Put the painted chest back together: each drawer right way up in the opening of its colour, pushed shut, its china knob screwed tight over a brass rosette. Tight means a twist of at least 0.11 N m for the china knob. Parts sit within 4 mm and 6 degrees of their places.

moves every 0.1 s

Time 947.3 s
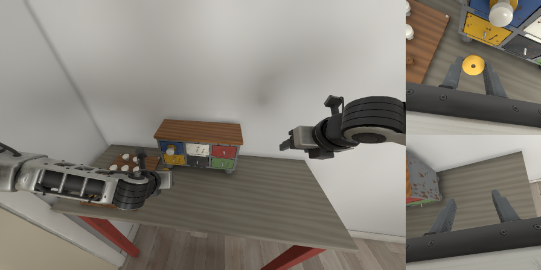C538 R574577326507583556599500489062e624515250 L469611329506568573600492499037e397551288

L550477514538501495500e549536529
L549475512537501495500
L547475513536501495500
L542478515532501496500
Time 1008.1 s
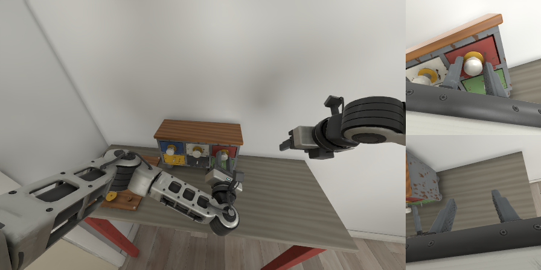C538 R574577326507583556599500489062e624515250 L524597338512501599588547489036e451574302

L500500500494500440500
L500500500494500441500
L500500500493500441500
L500499500493500440500e494519484
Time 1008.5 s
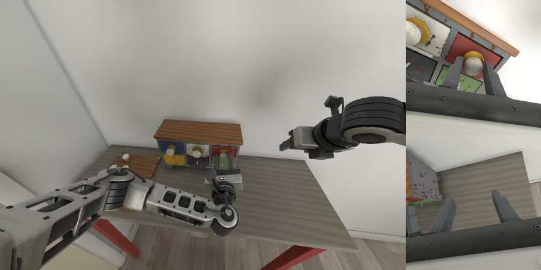C538 R574577326507583556599500489062e624515250 L523597338512500599591461489036e447583295

L500500499493500440500
L500500499493500441500
L500500500493500441500e497516483
L500500500493500440500
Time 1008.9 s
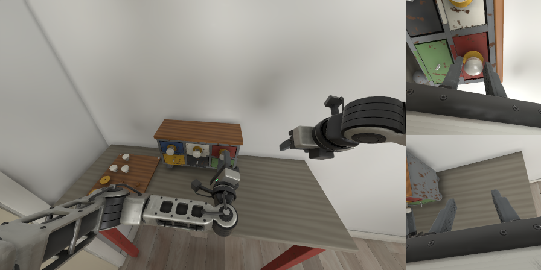C538 R574577326507583556599500489062e624515250 L523597338512500599538408496036e445591287

L500500500493500440500e499514483
L500500499493500441500
L501500500493500441500e500512483
L501500500493500440500
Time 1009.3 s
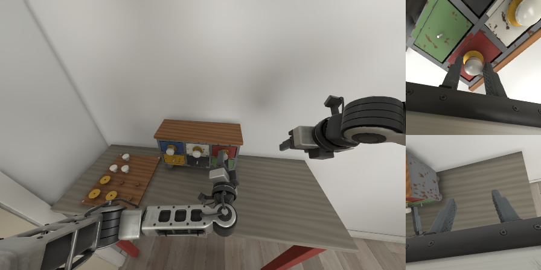C538 R574577326507583556599500489062e624515250 L523597338512500599453412506036e445597280

L500500500493500440500e501511483
L499500500493500440500
L500499500493500440500
L500500499494500444488e503508484
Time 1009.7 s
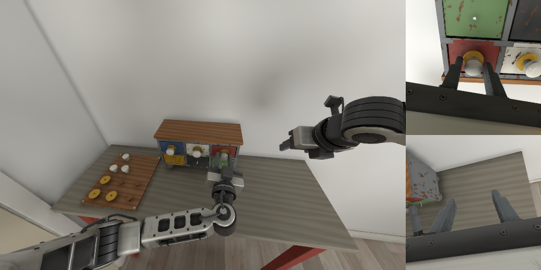C538 R574577326507583556599500489062e624515250 L523597338512500599402482511036e446602271

L500500499496500465500
hold
L500500501500500498500
hold
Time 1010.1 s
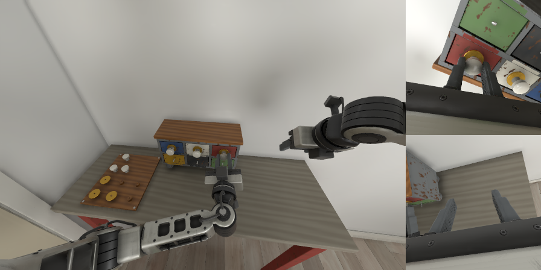C538 R574577326507583556599500489062e624515250 L523597338512500599404525511028e446603269

hold
L500500500500500505500
L500500500503500525500
L500500501506500547500e497492515
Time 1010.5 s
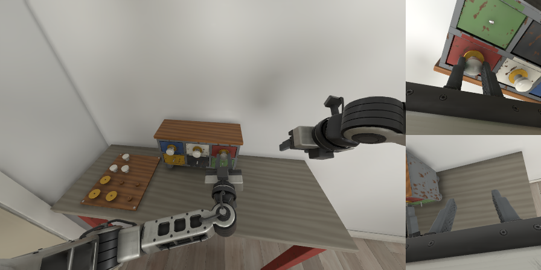C538 R574577326507583556599500489062e624515250 L523597338512500599401510512028e446602270

L500500501507500557500
L500500501507500559500e497489519
L500500500507500560500
L500500501507500560500
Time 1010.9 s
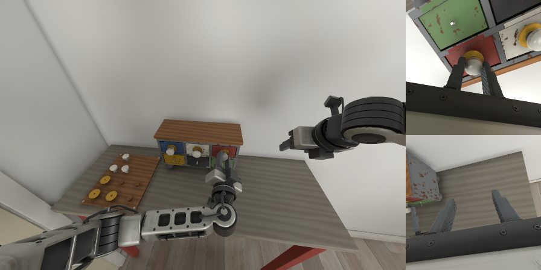C538 R574577326507583556599500489062e624515250 L523597338512500599421439509028e445598278

L500500501507500560500e499486520
L500500501508500560500
L500500501508500560500
L500500501507500559500e502484519
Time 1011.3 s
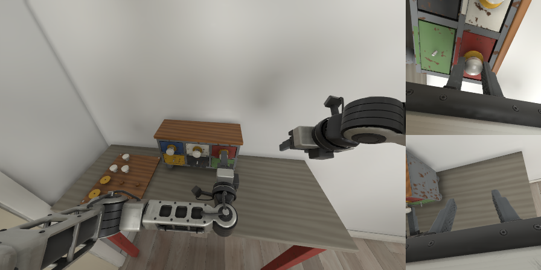C538 R574577326507583556599500489062e624515250 L523597338512500599498400500028e445592286

L500500501507500559500
L500500501507500560500
L501499501507500560500e505481518
L501499501507501560500
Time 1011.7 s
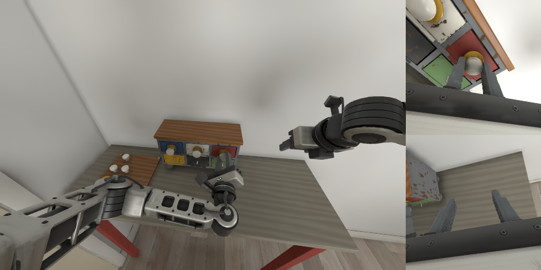C538 R574577326507583556599500489062e624515250 L523597338511500599583445490028e447585294

L501500501507501559500
L501500501507501559500e509477517
L501500501507501560500
L501499501507501560500
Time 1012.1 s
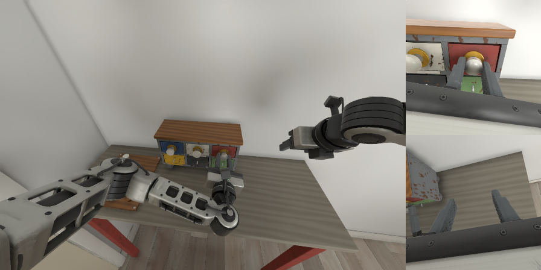C538 R574577326507583556599500489062e624515250 L523597338512500599595530489028e450576301

L501500501507501559500
L501500501507500559500e516473514
L501500501507500560500
L501500501506500556500
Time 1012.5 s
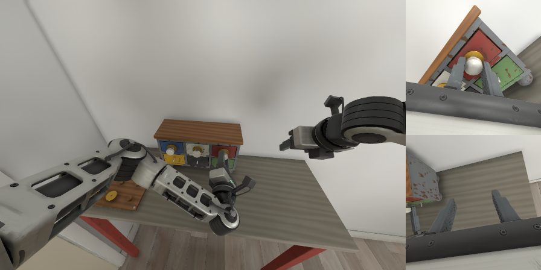C538 R574577326507583556599500489062e624515250 L523597338511500599536593496028e457565306

L501500501504501535500
L501500501501501513500
L501500501500500502500
hold
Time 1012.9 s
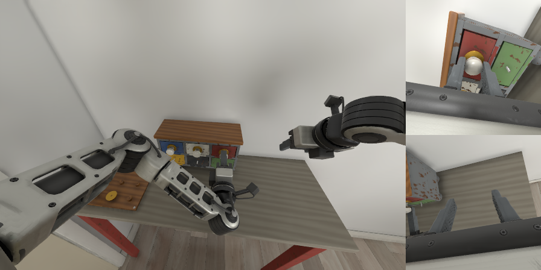C538 R574577326507583556599500489062e624515250 L523597338512500599505600499028e459560308

hold
L501500501500500499510
L501500501500500499508
hold
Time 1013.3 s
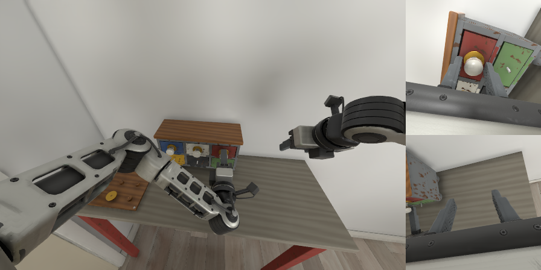C538 R574577326507583556599500489062e624515250 L523597339512500599505600500036e459560307

hold
L500500499499500495500
L500500499496500475500
L500501499494501453500
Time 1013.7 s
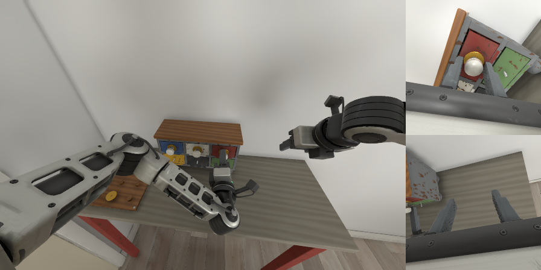C538 R574577326507583556599500489062e624515250 L523597338512501599530595496036e458562307

L500501500493500442500
L500500500493500441500
L501499500494500441500e488523487
L500500500494500440500
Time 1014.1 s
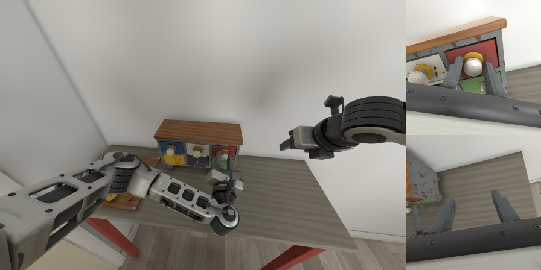C538 R574577326507583556599500489062e624515250 L524597338512500599592537489036e451574302

L500500500493500440500
L500500500493500441500e491522485
L500500500493500441500
L500500500493500440500
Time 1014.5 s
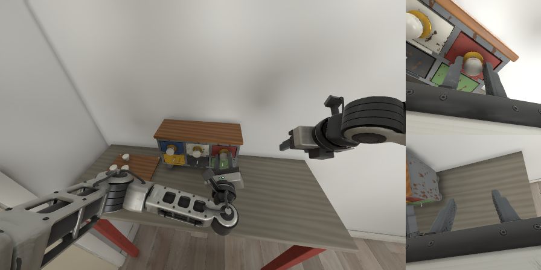C538 R574577326507583556599500489062e624515250 L523597339512500599587451490036e447583295

L500500499493500440500e495518483
L500500499493500441500
L500500500493500441500
L500500500493500440500e498515483
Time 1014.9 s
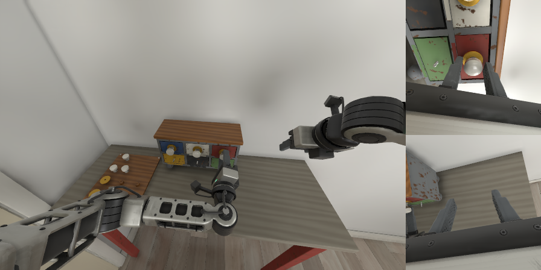C538 R574577326507583556599500489062e624515250 L523597338512500599527404497036e445591287

L500500500493500440500
L500500500493500440500
L500500499493500441500e501512482
L500500499493500441500
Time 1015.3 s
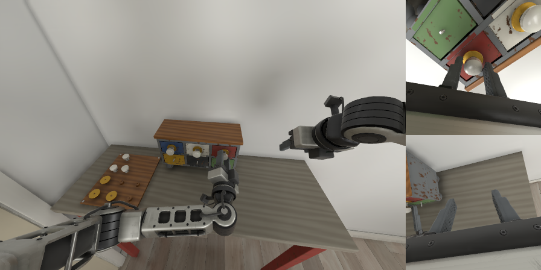C538 R574577326507583556599500489062e624515250 L523597338512500599443418507036e445597279

L500500500493500440500e502511483
L500501500493500440500
L501500500493500440500e503509484
L501500500493500445487
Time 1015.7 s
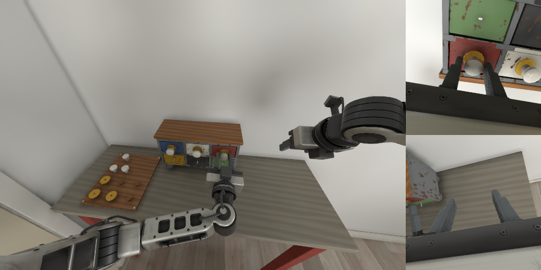C538 R574577326507583556599500489062e624515250 L524597338512500599401504512036e446602272

L500500500496500465500
L499500500499500487500
hold
L500500500500500504500
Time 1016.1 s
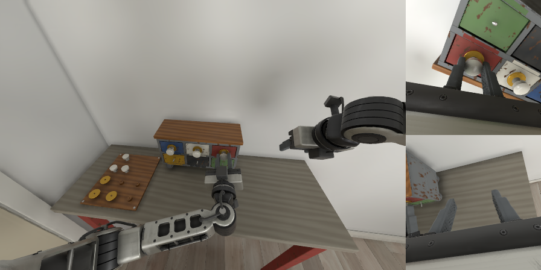C538 R574577326507583556599500489062e624515250 L523597338512500599404525511029e447603269

L500500500503500525500
L500500500506500547500e497492515
L500500500507500558500
L500500500507500559500e497489520
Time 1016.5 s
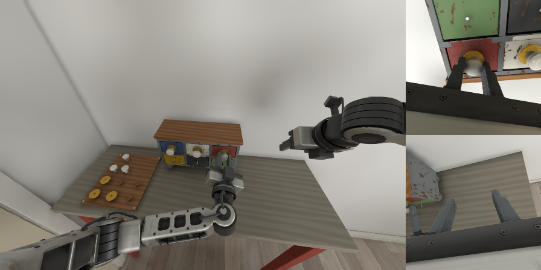C538 R574577326507583556599500489062e624515250 L523597338512500599410458511029e446601274

L500500500507500559500
L500500500507500560500
L500500500508500560500e499487519
L500500501508500560500
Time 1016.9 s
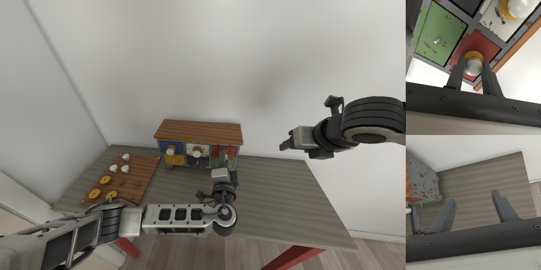C538 R574577326507583556599500489062e624515250 L523597338512500599476403503029e445595282

L500500501507500560500
L500500500507500560500e502484519
L500500500507500559500
L500499500507500559500
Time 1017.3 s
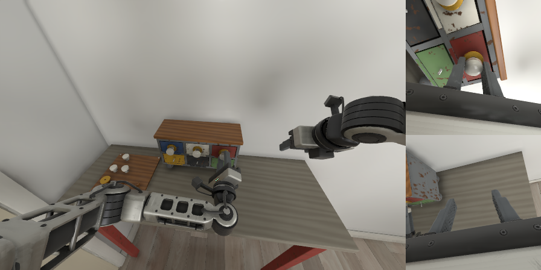C538 R574577326507583556599500489062e624515250 L523597339512500599560420493029e446589290

L501499500507500560500e505481518
L501500500507501560500
L501500501507501560500
L500500500507500559500e508478517
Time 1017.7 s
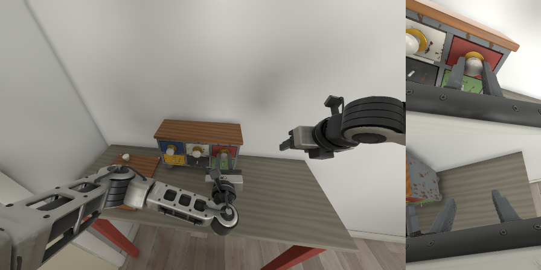C538 R574577326507583556599500489062e624515250 L524597339512500599599497488029e448581297

L500500500507500559500
L500500501507500560500
L500500500507500560500
L500500500507500560500e514473513
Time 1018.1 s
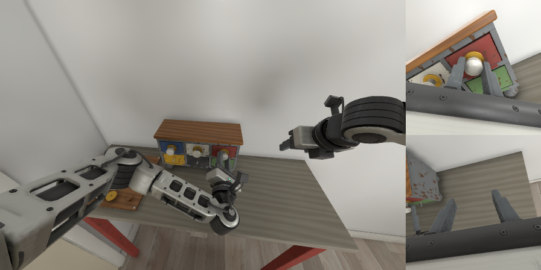C538 R574577326507583556599500489062e624515250 L523597339512500599565576493029e453571303

L500500500507501559500
L500500500506500555500
L500500500504500535500
L500500501501500513500
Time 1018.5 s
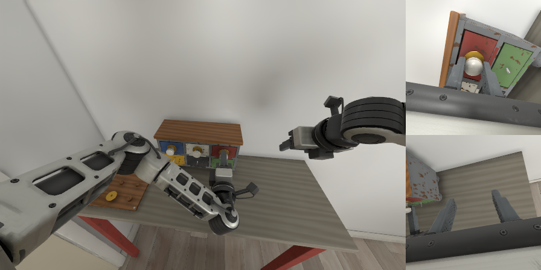C538 R574578326507583556599500489062e624515250 L523597339512499599508600500029e459562307

hold
hold
L500500500499500500510
L500500500499500500507
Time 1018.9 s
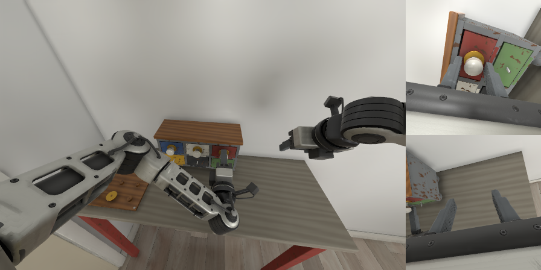C538 R574578326507583556599500489062e624515250 L523597339512500599506600499039e459561307

hold
hold
L501500500499500487500
L501500500496500463500
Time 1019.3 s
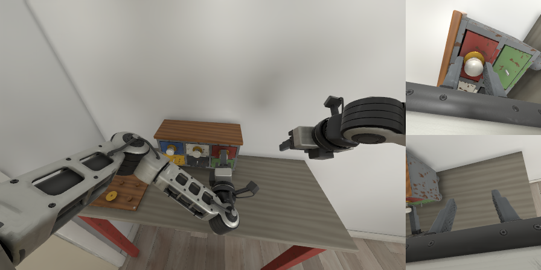C538 R574578326507583556599500489062e624515250 L524597339512500599520598498036e458562307

L500501500493500446500
L499500500493500441500
L500500500493500441500e487524488
L500500500493500441500
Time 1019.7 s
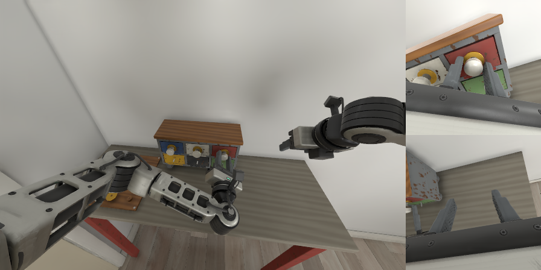C538 R574577326507583556599500489062e624515250 L524597339512501599588547489036e451573302

L500500500493500440500
L500500499493500440500e491522485
L500500499494500440500
L500500500494500441500
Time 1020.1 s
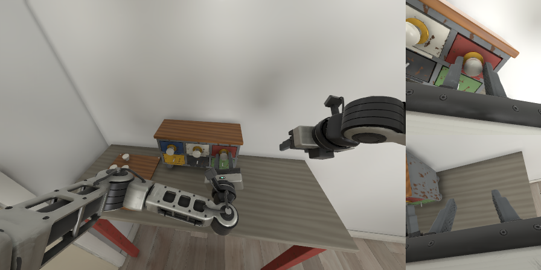C538 R574577326507583556599500489062e624515250 L524597339512500599595471488036e447582296

L500500500493500441500e495518483
L500500500493500440500
L500500500493500440500
L500500500493500441500e498516483
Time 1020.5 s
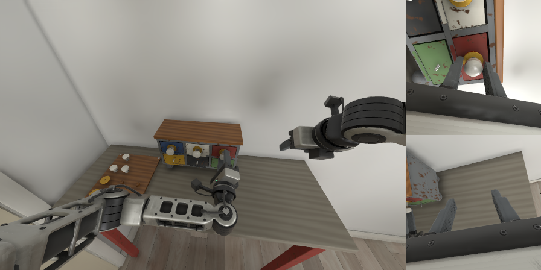C538 R574577326507583556599500489062e624515250 L523597339512500599537407495036e445591288

L500500500493500441500
L500500500493500440500e500513483
L500500499493500440500
L500500499493500440500
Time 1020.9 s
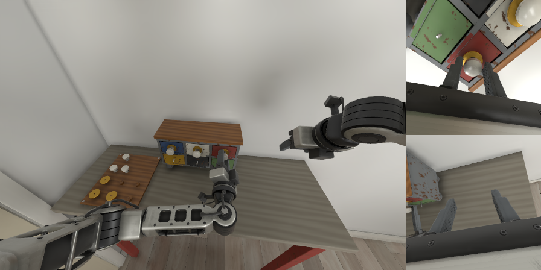C538 R574577326507583556599500489062e624515250 L523597339512500599452412505036e445597280

L500500500493500440500e501511483
L500500500493500441500
L501500500493500441500
L500500500493500440500e503509483
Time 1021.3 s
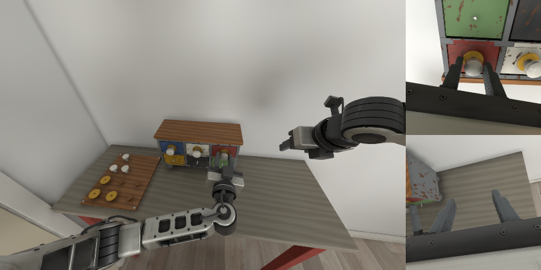C538 R574577326507583556599500489062e624515250 L524597339511500599402482511036e446602272

L500500500495500453488
L500500500498500477500
hold
hold
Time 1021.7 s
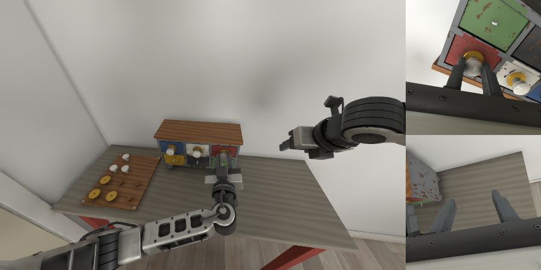C538 R574577326507583556599500489062e624515250 L523597339511500599404525511029e447603269

L500500500501501513500
L500500500504501537500e496494513
L500500500507500554500
L501500500507500559500e497490519
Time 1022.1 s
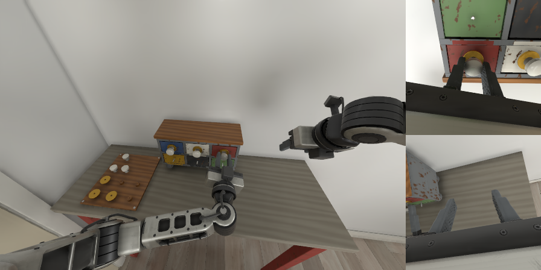C538 R574577326507583556599500489062e624515250 L523597339512500599406468511029e446601273

L500500500507500560500
L500500501507500560500
L500500501507500560500e498487519
L500500500506500560500
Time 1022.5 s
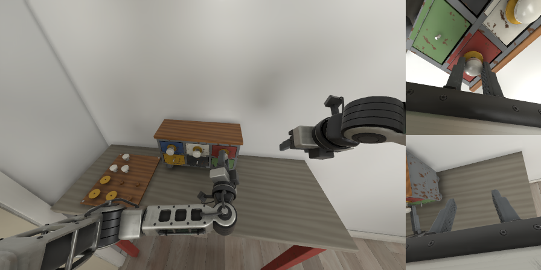C538 R574577326507583556599500489062e624515250 L523597339512499599466406503029e445596281

L500501500506500559500e500485519
L500501500507500559500
L500501501507500560500
L500501501506500560500e503483519
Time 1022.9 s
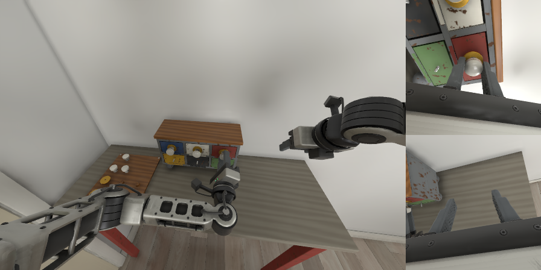C538 R574577326507583556599500489062e624515250 L524597339512499599551414493029e445590288

L500501501506499560500
L500500501506499560500
L500500500506500560500e507479518
L500500500507500560500
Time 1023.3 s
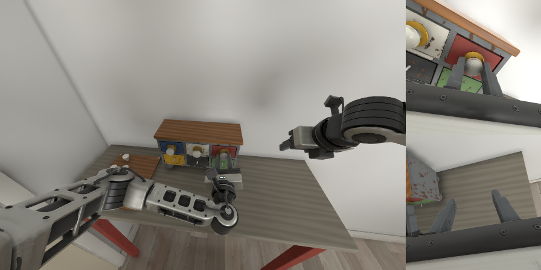C538 R574577326507583556599500489062e624515250 L523597339512500599598486488029e447582296

L500500500507500559500
L501499500507500559500
L501500500507500560500e512475515
L500500500507500560500
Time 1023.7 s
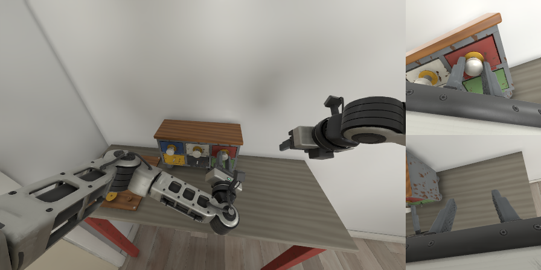C538 R574577326507583556599500489062e624515250 L524597339512500599573568491029e452573302

L500500500507500559500
L500500500507500559500
L500500501506501546500
L500500501503500523500
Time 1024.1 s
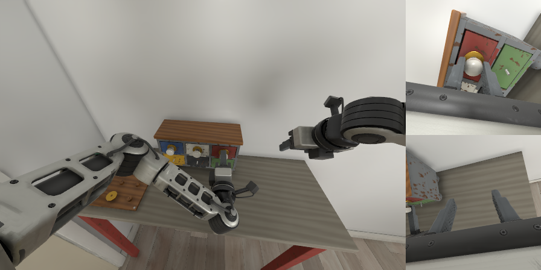C538 R574578326507583556599500489062e624515250 L523597339512500599508600499029e457563307

hold
hold
L500500500500500500510
L500500500500500500507
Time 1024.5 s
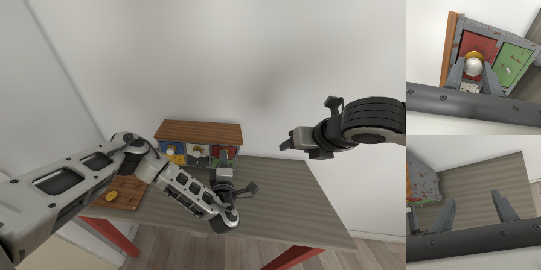C538 R574577326507583556599500489062e624515250 L523597339512500599506600499039e458562307

hold
hold
L500500500499500496500
L500500500497501475500
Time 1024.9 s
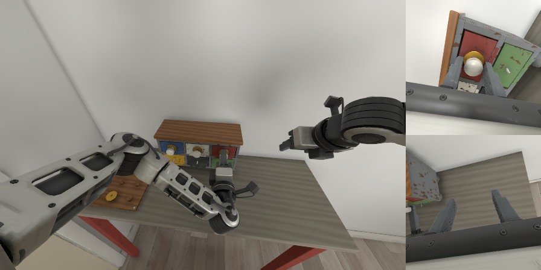C538 R574577326507583556599500489062e624515250 L523597339511500599508600499036e458562307

L501500499495501453500
L500500500493500442500e486524490
L500500500493500441500
L500500500493500441500
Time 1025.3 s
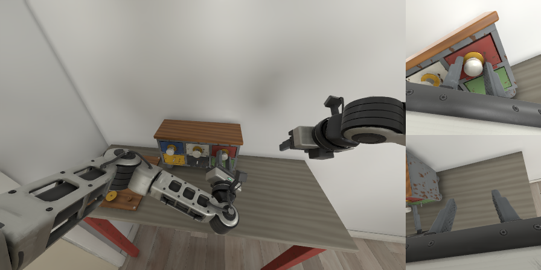C538 R574577326507583556599500489062e624515250 L524597339512500599582557490036e452572303

L500500500493500440500
L500499500493500440500e491521486
L500500500493500441500
L500500500493500441500
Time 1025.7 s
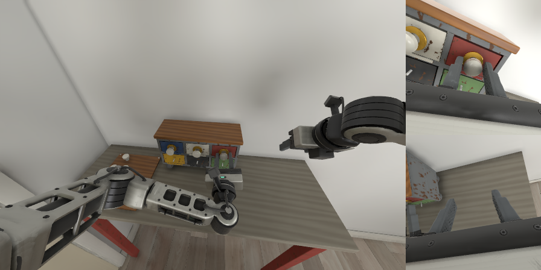C538 R574577326507583556599500489062e624515250 L524597339512500599595472489036e447581296

L500500500493500440500e494519483
L500500499493500440500
L500500500493500441500
L500500500493500441500e498516483
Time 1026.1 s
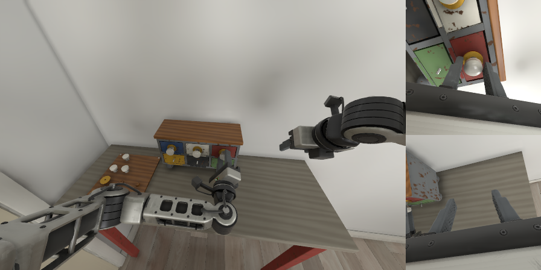C538 R574577326507583556599500489062e624515250 L524597339512500599548412494036e445590288

L500500500493500440500
L500500500493500440500
L500500499493500440500e501513482
L500500499493500441500
